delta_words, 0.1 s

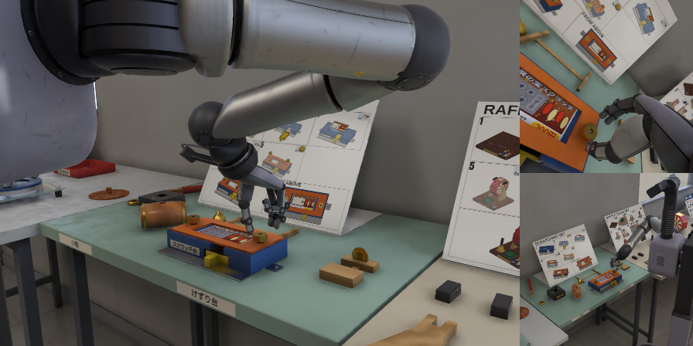R -1 242 736, 0 100 0, 80 0 60, 37, tips 12 15 104, 20 64 106, 6 65 105, -8 34 55. Base. Camera 315, 0 20 98, 100 2 0

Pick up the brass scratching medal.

R right 45 up 14 near 6 ccw 4 open 1t499499500i500501500m500500500r499500499 B500500500
